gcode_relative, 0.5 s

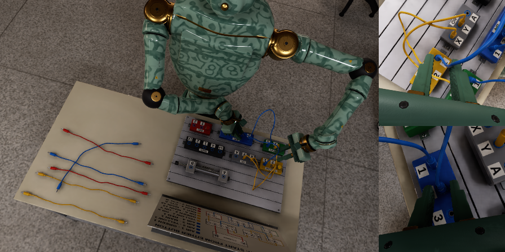R 269 212 879, 11 61 -78, 98 -19 -1, 23. L 365 373 980, 19 -50 -84, -93 -36 0, 23. Base. Camera 859 4 2083, -43 -2 -90, -24 97 9

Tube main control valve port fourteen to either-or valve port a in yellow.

T1 G91 G1 X4.9 Y-53.1 Z59.0 A-3.7 B0.4 C0.2 S23.4
T2 G91 G1 X19.3 Y-46.3 Z49.1 A-0.7 B-0.4 C0.1 S23.5
